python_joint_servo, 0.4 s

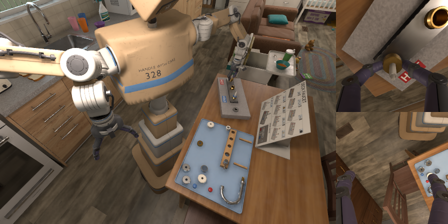R joints 150 49 -129 127 -76 34 69, 296 -336 1163, 0 0 -100, 0 100 0, 126, tips 0 -74 146, 0 74 147. L joints 86 107 -139 79 -37 10 160, 40 673 838, 0 0 -100, 5 -100 0, 30, tips 0 25 145, 0 -22 145. Torso joints 598. Base. Camera 633 -340 1663, -55 36 -76, 57 82 -2
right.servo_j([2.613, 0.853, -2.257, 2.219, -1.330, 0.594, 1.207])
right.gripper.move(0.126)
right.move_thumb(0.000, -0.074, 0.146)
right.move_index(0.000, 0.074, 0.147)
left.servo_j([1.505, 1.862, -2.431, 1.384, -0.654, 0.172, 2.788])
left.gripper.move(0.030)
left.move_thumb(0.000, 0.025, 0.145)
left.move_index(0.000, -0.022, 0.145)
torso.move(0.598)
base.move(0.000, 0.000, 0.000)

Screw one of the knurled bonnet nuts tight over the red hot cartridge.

right.servo_j([2.613, 0.851, -2.257, 2.218, -1.329, 0.594, 1.209])
left.servo_j([1.514, 1.853, -2.455, 1.376, -0.638, 0.178, 2.794])
left.gripper.move(0.015)
left.move_thumb(0.000, 0.008, 0.139)
left.move_index(0.000, 0.002, 0.137)
